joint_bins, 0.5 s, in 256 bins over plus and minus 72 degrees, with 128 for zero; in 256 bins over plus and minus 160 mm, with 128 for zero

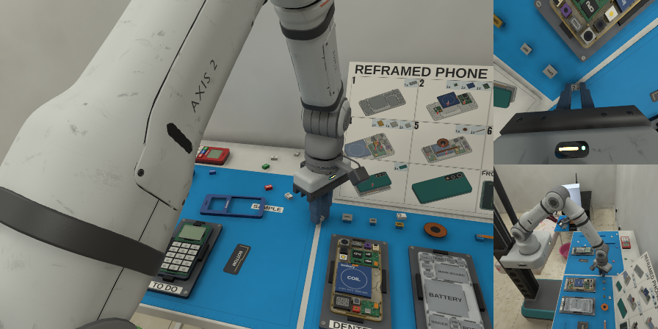R joints 12 48 102 0 29 114, 588 -117 17, 1 0 -100, -81 59 -1, 16. Torso joints 537. Camera 0 -168 518, 80 27 -54, 29 -96 -6

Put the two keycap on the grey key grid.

122 115 141 128 129 95 28 128
